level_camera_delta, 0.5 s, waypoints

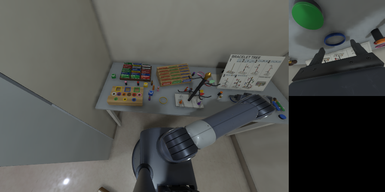R 800 711 440, 18 77 61, -96 0 27, 86. Base. Camera 742, 0 84 54, 100 0 0

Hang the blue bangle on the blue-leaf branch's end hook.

R500513499500500500500
